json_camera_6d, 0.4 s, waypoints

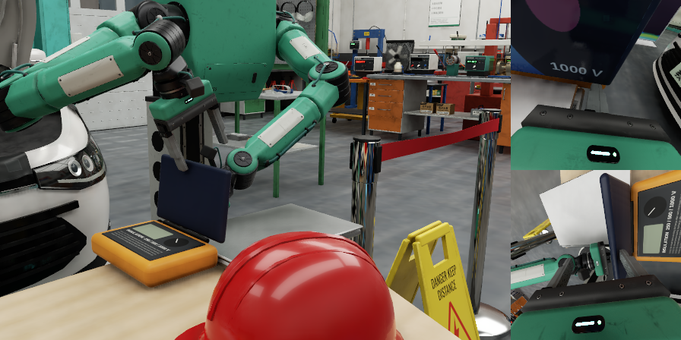R -100 -37 976, 30 84 45, -70 51 -49, 90. L -174 112 1038, -68 55 -49, -66 -16 73, 0. Camera 1109, 0 -98 -22
{"right": {"position": [-0.100, -0.037, 0.976], "rotation": [0.645, 0.173, -0.744, -0.704, 0.514, -0.491], "gripper": 0.090}, "left": {"position": [-0.174, 0.112, 1.038], "rotation": [-0.317, -0.822, -0.473, -0.663, -0.164, 0.731], "gripper": 0.000}}

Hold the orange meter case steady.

{"right": {"position": [-0.100, -0.035, 0.978], "rotation": [0.646, 0.173, -0.744, -0.709, 0.498, -0.499], "gripper": 0.090}, "left": {"position": [-0.174, 0.112, 1.038], "rotation": [-0.317, -0.822, -0.474, -0.666, -0.163, 0.728], "gripper": 0.000}}
